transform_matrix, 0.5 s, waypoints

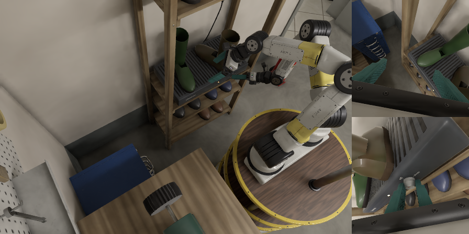R 606 -164 38, 71 51 -49, 0 -70 -72, 25. L 524 136 413, 37 34 -86, 68 -74 0, 110. Camera 10 711 1397, 36 -26 -89, -53 -84 3
right matrix: 0.703 0.004 0.711 0.606 -0.508 -0.697 0.506 -0.164 0.498 -0.717 -0.488 0.038; gripper: 0.025
left matrix: 0.638 0.676 0.368 0.524 0.584 -0.737 0.342 0.136 0.502 -0.003 -0.865 0.413; gripper: 0.110

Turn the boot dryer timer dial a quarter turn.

right matrix: 0.707 0.003 0.707 0.607 -0.649 -0.395 0.650 -0.165 0.281 -0.918 -0.278 0.036; gripper: 0.000
left matrix: 0.638 0.677 0.368 0.524 0.584 -0.736 0.342 0.137 0.503 -0.004 -0.865 0.413
